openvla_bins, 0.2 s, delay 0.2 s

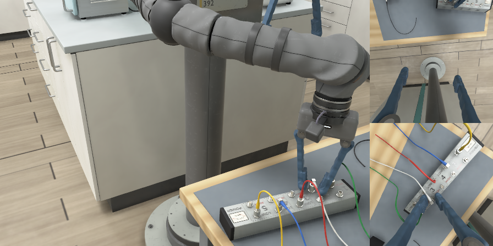R 256 121 745, -3 90 44, -92 -20 35, 20. L 253 -216 901, 1 86 52, -98 11 -17, 124. Camera 546, -1 -86 -52

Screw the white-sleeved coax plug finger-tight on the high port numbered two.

128 128 128 126 57 85 42 128 128 128 128 128 128 255
